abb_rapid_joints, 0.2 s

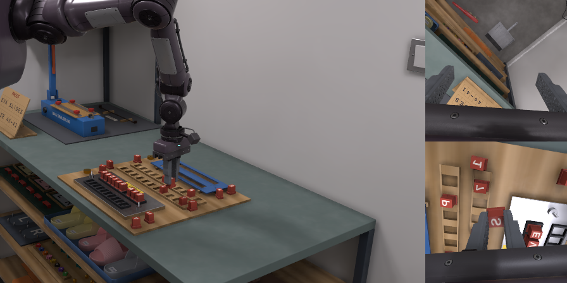R joints 48 112 -99 113 -40 -3 28, 181 -527 94, 0 -1 -100, -86 50 0, 19. L joints -28 130 31 111 -72 30 136, 442 319 364, 0 0 -100, 0 100 0, 110. Torso joints 885. Base. Camera -1256 -801 683, 95 10 -31, 13 -99 5
T_ROB_R: MoveAbsJ [48.1,112.5,-98.9,112.6,-39.7,-2.9,27.8], vmax, fine, tool0;
T_ROB_R: g_MoveTo 18.8;
T_ROB_L: MoveAbsJ [-28.3,130.2,30.5,111.2,-71.9,30.3,136.5], vmax, fine, tool0;
T_ROB_L: g_MoveTo 110.0;
Set_torso [885.1];
Set_base [0.0,0.0,0.0];

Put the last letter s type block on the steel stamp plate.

T_ROB_R: MoveAbsJ [46.5,115.9,-103.3,123.8,-35.0,-10.6,35.8], vmax, fine, tool0;
T_ROB_R: g_MoveTo 0.0;
Set_base [0.0,0.1,0.0];
